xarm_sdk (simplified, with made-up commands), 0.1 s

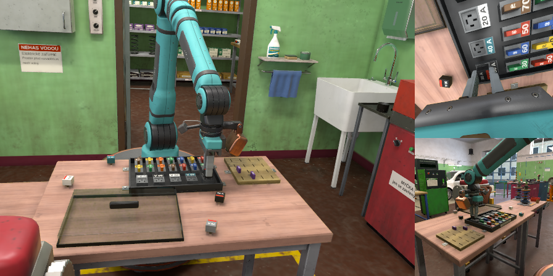R 624 -172 50, 0 0 -100, -89 45 0, 24. Camera 1367 -802 532, -72 60 -36, 62 78 7
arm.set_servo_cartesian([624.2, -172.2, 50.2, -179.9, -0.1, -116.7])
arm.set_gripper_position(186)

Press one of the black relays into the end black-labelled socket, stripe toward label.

arm.set_servo_cartesian([624.1, -172.2, 41.0, -179.9, -0.5, -116.2])
arm.set_gripper_position(0)
